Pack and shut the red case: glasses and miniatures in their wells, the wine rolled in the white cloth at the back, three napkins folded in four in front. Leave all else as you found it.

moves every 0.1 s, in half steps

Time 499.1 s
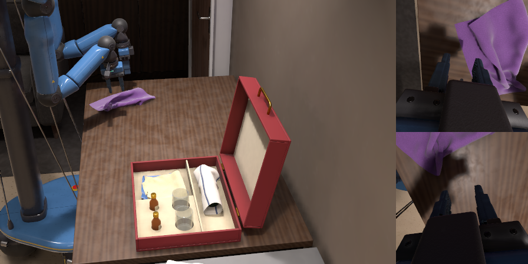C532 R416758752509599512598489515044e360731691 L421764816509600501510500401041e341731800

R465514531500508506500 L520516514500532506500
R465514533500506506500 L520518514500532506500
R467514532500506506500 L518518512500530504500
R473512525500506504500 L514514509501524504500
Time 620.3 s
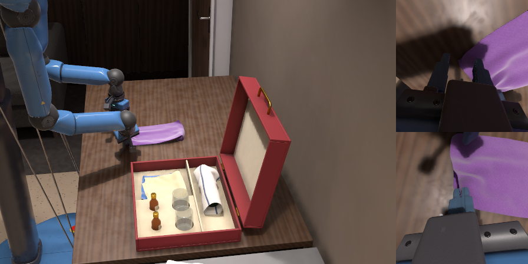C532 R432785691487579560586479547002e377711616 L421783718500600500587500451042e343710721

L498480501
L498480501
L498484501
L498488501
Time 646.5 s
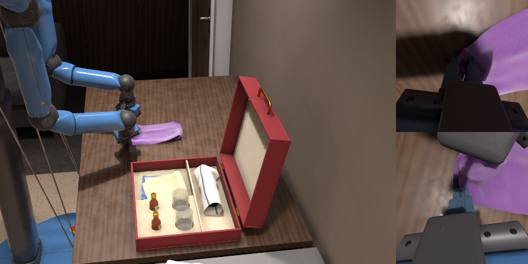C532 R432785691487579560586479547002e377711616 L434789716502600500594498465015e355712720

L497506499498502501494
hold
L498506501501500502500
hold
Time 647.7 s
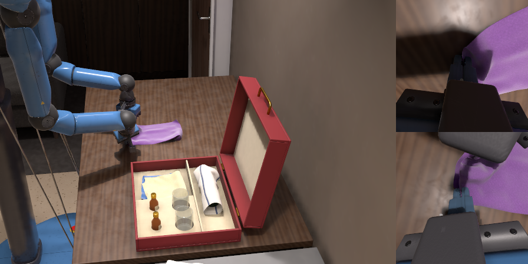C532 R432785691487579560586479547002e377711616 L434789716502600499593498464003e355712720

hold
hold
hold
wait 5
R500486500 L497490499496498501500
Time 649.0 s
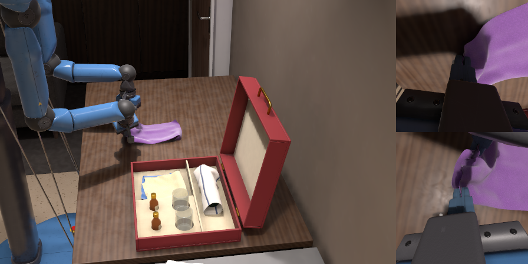C532 R433775691489581558587480545002e374712614 L434779716500600493595498469003e354712720

R517438504494510496500 L512436504490488495500
R524438506493510494500 L519438505490486491500
R529438508493510494500 L523440504489484489500
R531438507495510493500 L523440504489484489500
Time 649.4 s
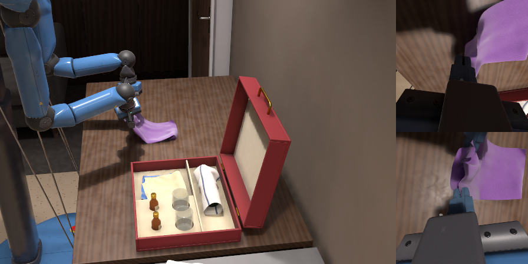C532 R438761692496584554590479539002e375712614 L437765716507599485597490480003e354712720

R527438504495510493500 L523440504491486488500
R527436503495510491500 L522438502492488486500
R529434502496512489500 L522438500492488484500
R528434500498514488500 L521438498489488483500
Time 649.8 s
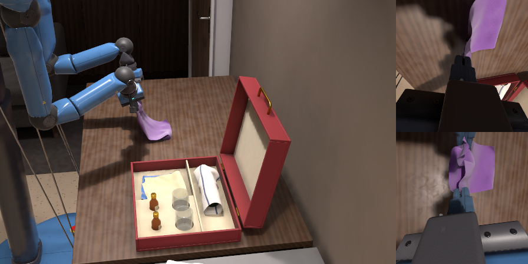C532 R445745693508586551591473531002e377711616 L443750717520596479597477492003e353711720

R527436498497514486500 L520436496489490483500
R526436496497512486500 L519436495491490482500
R526434494499512486500 L521436492491488482500
R524434489499514486500 L519436488491490482500
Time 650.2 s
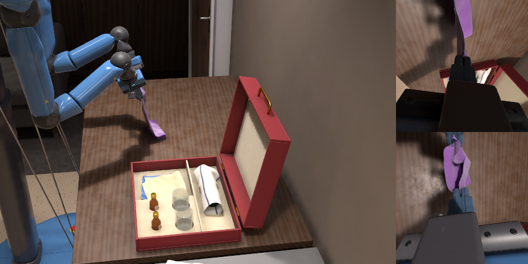C532 R450733692520585549591465523002e379711618 L447738716533591475594466501003e353711720

R519434482498512484500 L517436483489492483500
R517436476497512482500 L515436477488492481500
R515438473497512482500 L513436473488492481500
R513442467496510484500 L513440467490496485500
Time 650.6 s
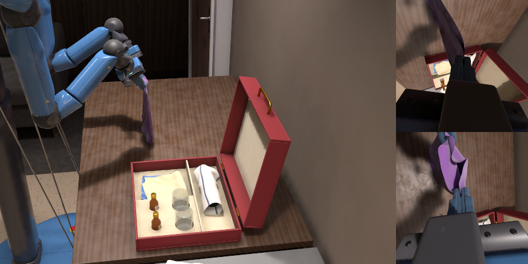C532 R454717686537582544587452515002e379711618 L450722710548582469587453511003e352711720

R510446460497508486500 L512446459492498486500
R511454451495506487500 L511454451495500487500
R509464445496506489500 L507462446496500489500
R505474453497504493500 L505472453496502491500
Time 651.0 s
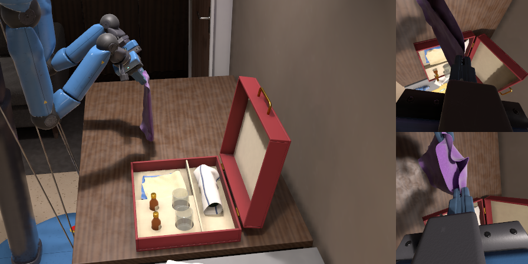C532 R456708677546579540583446513002e378711617 L452713701555577467583446513003e353711720

R502482467498502494500 L502482467
R502490484 L502490484
L501496497499500498500
hold
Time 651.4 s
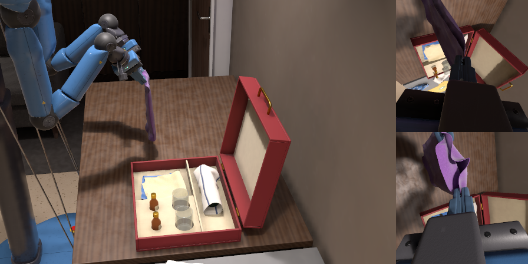C532 R456706672548579539582444513002e377711616 L453710696557575466582444513003e354712720

hold
hold
hold
hold
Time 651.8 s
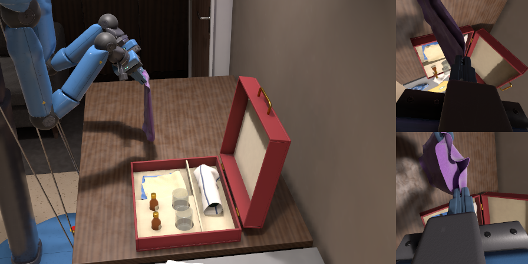C532 R456706672548579539582444513002e378711616 L453710696557575466582444513003e354712720

hold
L500500500
hold
hold
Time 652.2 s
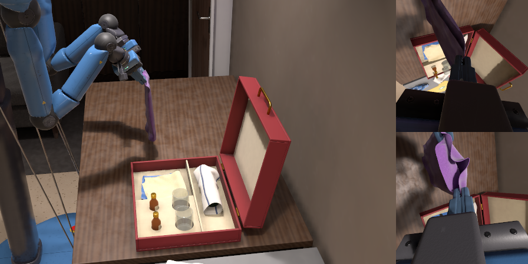C532 R456706672548579539582444513002e378711616 L453711696557575466582444513003e354712720

hold
hold
hold
hold
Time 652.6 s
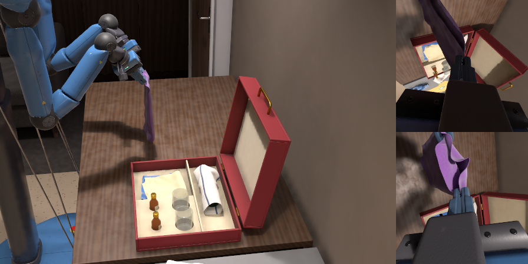C532 R456706672548579539582444513002e378711616 L453711696557575466582444513003e354712720

hold
hold
hold
hold
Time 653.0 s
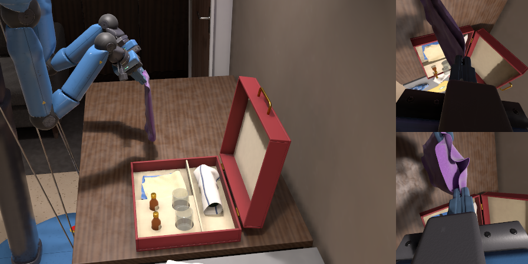C532 R456706672548579539582444513002e378711616 L453711696557575466582444513003e354712720

hold
hold
B495500500
B482500500
B467499501
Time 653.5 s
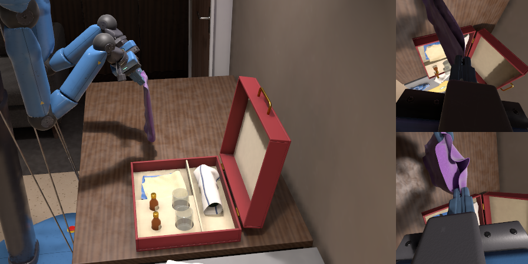C532 R455706672547579539582445513002e374711616 L451711696556575466582445513003e351712720

B457499501
B455499501
B461500500
B475500500
